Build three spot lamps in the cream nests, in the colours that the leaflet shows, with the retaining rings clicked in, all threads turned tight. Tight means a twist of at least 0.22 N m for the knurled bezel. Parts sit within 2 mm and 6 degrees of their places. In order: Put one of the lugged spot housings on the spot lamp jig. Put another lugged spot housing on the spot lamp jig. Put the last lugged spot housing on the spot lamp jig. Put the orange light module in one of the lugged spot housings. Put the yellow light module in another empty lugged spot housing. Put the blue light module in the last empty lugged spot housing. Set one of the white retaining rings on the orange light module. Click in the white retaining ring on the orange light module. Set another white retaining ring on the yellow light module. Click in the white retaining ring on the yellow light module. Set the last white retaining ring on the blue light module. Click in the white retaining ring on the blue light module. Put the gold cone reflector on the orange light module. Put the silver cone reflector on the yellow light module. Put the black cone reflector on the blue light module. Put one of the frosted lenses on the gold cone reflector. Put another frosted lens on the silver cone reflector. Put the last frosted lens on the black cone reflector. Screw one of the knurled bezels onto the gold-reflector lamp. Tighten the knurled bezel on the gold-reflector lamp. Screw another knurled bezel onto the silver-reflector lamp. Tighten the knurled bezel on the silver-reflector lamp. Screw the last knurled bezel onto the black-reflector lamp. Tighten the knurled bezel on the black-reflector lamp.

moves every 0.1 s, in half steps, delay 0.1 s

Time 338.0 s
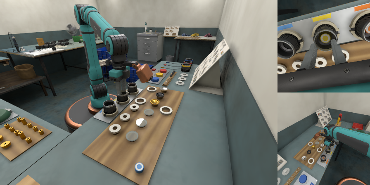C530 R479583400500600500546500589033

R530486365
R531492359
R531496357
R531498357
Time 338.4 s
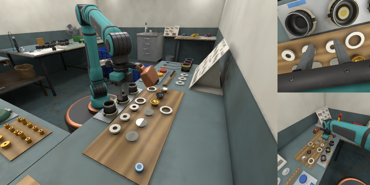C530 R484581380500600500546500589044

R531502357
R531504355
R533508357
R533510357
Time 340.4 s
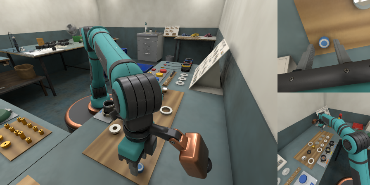C530 R500596311500600500546500589044

hold
hold
R498500502
R498498502500498498474
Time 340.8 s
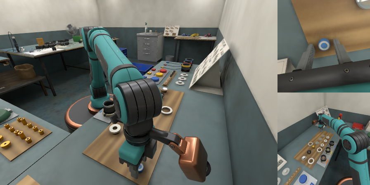C530 R501598311500600500546500589044

hold
hold
R500498502500500500500
R497494506
R494476515
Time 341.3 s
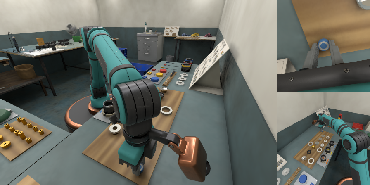C530 R500598310500600500545500589026

R485456532500500500490
R467438566
R452434596
R438438620
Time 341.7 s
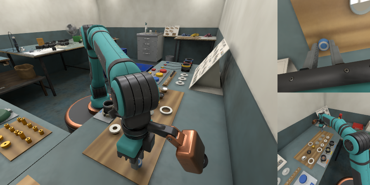C530 R498592316500600500545500589026

R434444633
R431450639
R431456641
R428460642
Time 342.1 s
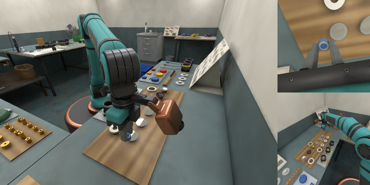C530 R488584335501600500545500589026

R428464642
R428470642
R428476642
R428486642
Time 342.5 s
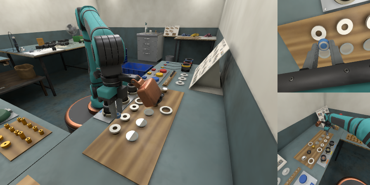C530 R478579356501600500545500589026

R431496637
R443510612
R458522582
R476522549
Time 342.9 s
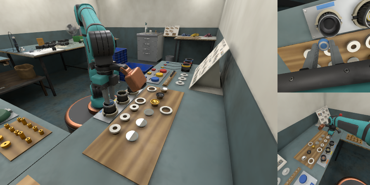C530 R468579375501600500545500589026

hold
hold
R497498504
hold
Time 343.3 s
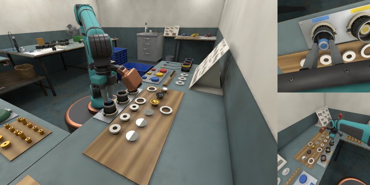C530 R466582380500600500545500589026

hold
R498506502
R497514504
R497522504
R497522504
hold
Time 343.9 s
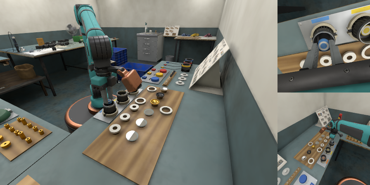C530 R466584380500600500545500589026

hold
hold
hold
R500498502500500500510
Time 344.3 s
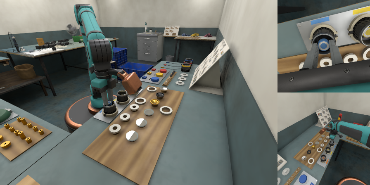C530 R466586380500600500545500589026

R500498502500500500508
hold
hold
R500494500
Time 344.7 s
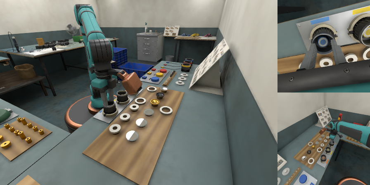C530 R466586380500600500545500589034

R507482493
R521472485
R548478467
R573496451500500500529
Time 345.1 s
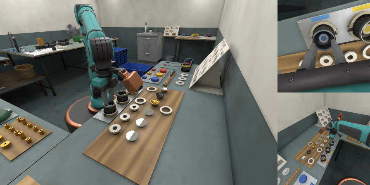C530 R468583378500600500545500589034

R589522437
R589540437
R571546451
R550542468498500500500
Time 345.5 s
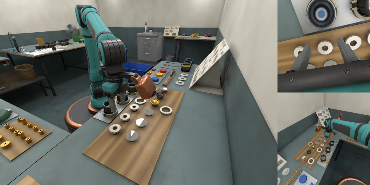C530 R481588368500600501545500589063

R527528482
hold
hold
hold
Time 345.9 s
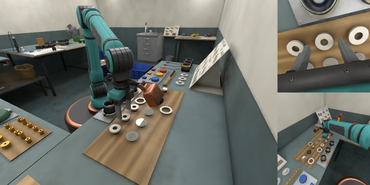C530 R485591366500600500545500589063

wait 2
R500508502
R499518504
R499524504
R498522502
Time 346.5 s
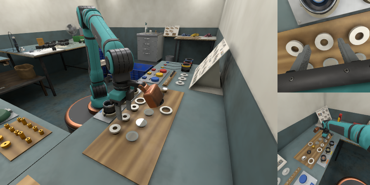C530 R485593366500600500545500589063

R498514502
hold
hold
R500498502500500500474
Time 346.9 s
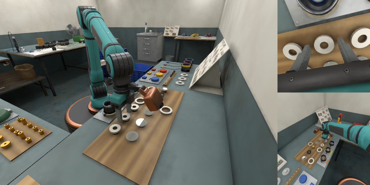C530 R485596366500600500545500589063

hold
hold
R498498502
R497494504
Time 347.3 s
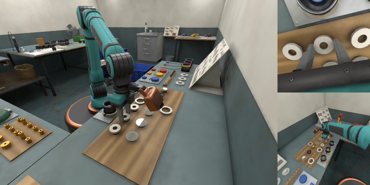C530 R485596366500600500545500589044

R499476516500500500491
R501454533
R505438568
R508432601
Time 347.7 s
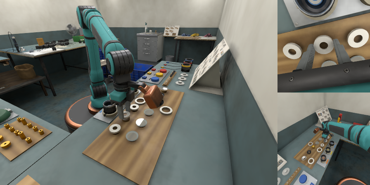C530 R485592370500600500545500589044

R510436627
R512442642
R513450648
R512456652
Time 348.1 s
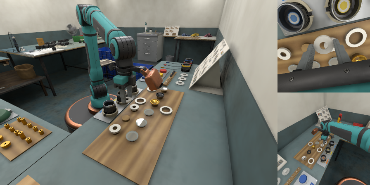C530 R487583389500600499545501589044

R512464654
R514472654
R514484654
R513496648
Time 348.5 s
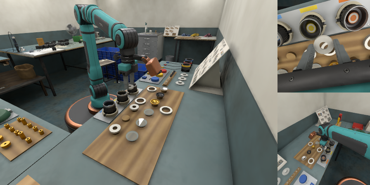C530 R489578412500600499545501589044

R509512621
R504524586
R502524549
hold
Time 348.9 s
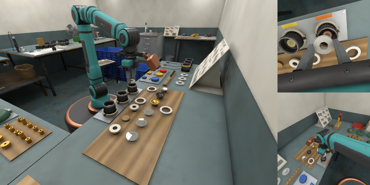C530 R490581428500600500545501589044

hold
R499500504500500498500
hold
hold
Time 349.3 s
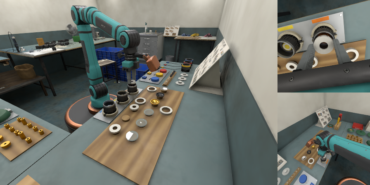C530 R491582429500600500545500589044

hold
R498506502
R500514502
R500520502
R500522502
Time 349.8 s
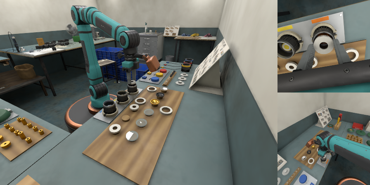C530 R491583429500600500545500589044

hold
hold
hold
hold
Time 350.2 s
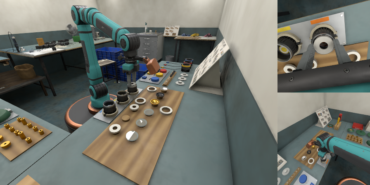C530 R491586429500600500545500589044

R498498500500500500510
R498498500500500500508
hold
hold
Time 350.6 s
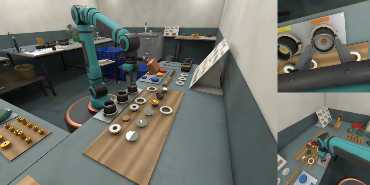C530 R491586429500600500545500589052

R500498502500500500462
hold
hold
hold
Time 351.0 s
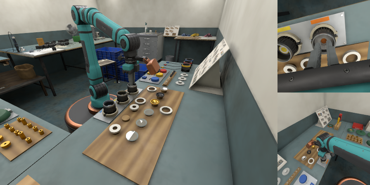C530 R491586429500600500545500589014

R498500502
R498510502
R498522502
R498528502
R498528502
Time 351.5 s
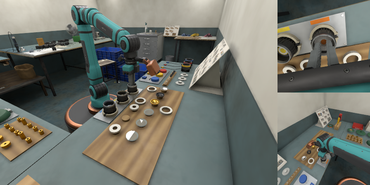C530 R491588429500600500545500589014

R498524502
R498518502
R498518502
hold
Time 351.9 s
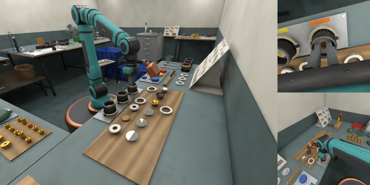C530 R491590429500600500545500589014

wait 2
R498492502
R498470498500502500500
R500448476500512500500
R502432450500524500500
